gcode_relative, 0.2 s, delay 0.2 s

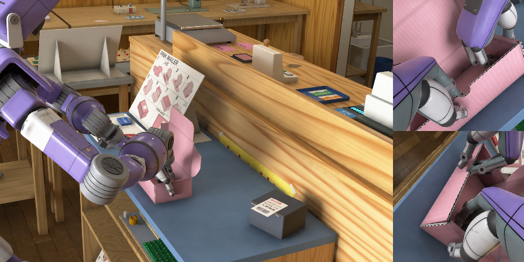R 503 -156 832, 33 -19 -93, 12 98 -16, 20, tips 15 31 123, 23 66 124, 6 66 124, -10 42 59. L 455 -35 843, 14 -2 -99, -97 19 -14, 0, tips 15 -39 124, 21 -51 126, 4 -49 124, -12 -46 121. Base. Camera -124 -1613 1670, 41 83 -37, 90 -43 3

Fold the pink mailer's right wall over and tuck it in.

T1 G91 G1 X-0.3 Y-2.2 Z0.5 A1.9 B0.1 C1.1 S0.0
T1 M100 (thumb) 0.5 3.4 -1.2
T1 M100 (index) 0.1 -3.3 -1.7
T1 M100 (middle) 0.1 -3.6 -1.3
